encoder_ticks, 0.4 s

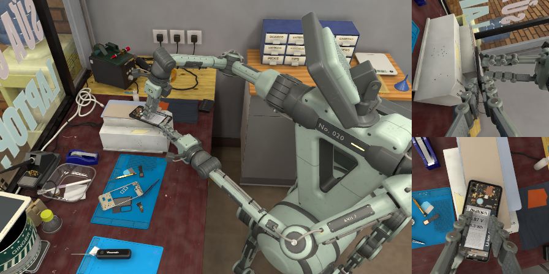R joints -53 64 76 120 -113 108 68, 313 -606 164, 12 -31 -94, -94 -35 0, 32. L joints 50 -22 -89 71 53 -3 87, 316 -521 137, -4 -100 0, 0 0 100, 6. Torso joints 255. Camera 790 231 910, -49 -55 -68, -75 66 0
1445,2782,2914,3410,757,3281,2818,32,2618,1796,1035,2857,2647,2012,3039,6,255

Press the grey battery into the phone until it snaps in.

1439,2772,2887,3404,745,3251,2816,32,2622,1794,1033,2853,2650,2016,3041,0,254
